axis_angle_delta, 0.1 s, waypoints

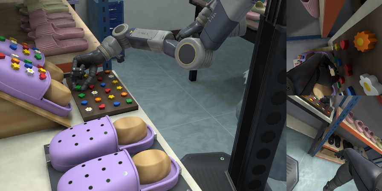R 139 -288 12, 0 0 -100, 100 0 0, 96, tips 15 -12 123, 21 106 124, 4 106 125, -13 107 122, -28 104 102. L 588 35 31, 28 73 -62, -93 36 -1, 6, tips 16 -32 124, 16 -61 126, 6 -44 69, -10 -41 62, -21 -40 56. Base. Camera 456 934 523, -8 -86 -51, -100 9 1

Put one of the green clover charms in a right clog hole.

right position: 0.0 0.1 0.0; rotation: -0.23 0.90 0.38 0.3
left position: 0.0 0.0 0.0; rotation: -0.89 -0.44 0.10 0.2; gripper: 0.6; thumb: 0.0 0.1 0.0; index: 0.0 -0.1 0.0; middle: 0.0 0.0 0.0; ring: 0.0 0.1 0.1; little: 0.0 0.0 0.0
base: 0.0 0.0 0.0
